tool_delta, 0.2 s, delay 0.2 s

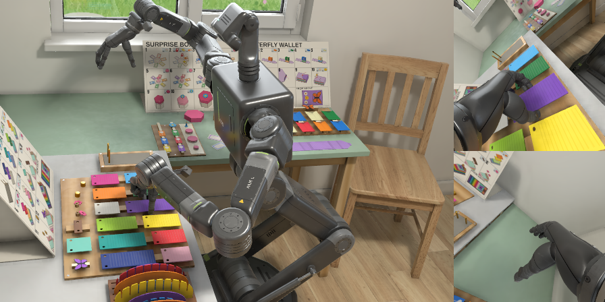R -309 806 1929, 0 100 0, -94 0 -33, 96, tips 15 -12 123, 21 106 124, 4 106 125, -13 107 122, -28 104 102. L -131 1043 1442, 0 100 2, 26 2 -96, 56, tips 15 -11 124, 24 -81 125, 6 -82 125, -10 -40 66, -22 -39 60. Base. Camera 1060, 5 50 86, 99 -10 0

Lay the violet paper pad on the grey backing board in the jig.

R500500500500500500500 L500500500500500500481t502462491i498519497m499519495r500500494l501500495 B500500500
